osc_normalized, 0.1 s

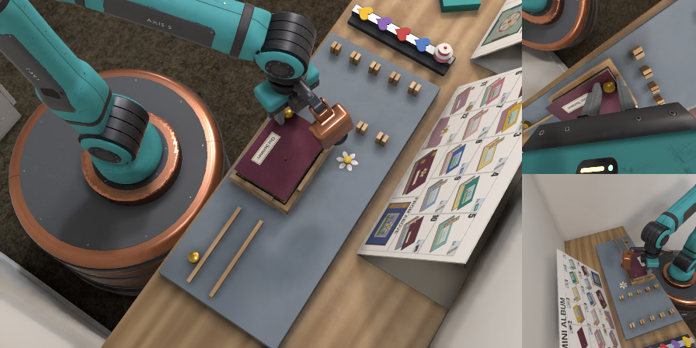R 487 -30 95, 0 0 -100, 69 72 0, 28. Base. Camera 584 -568 1140, -11 36 -93, 98 17 -5

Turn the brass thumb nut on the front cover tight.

[-0.001, 0.003, -0.001, 0.007, 0.008, 0.317, 0.49, 0.000, 0.000, 0.000]
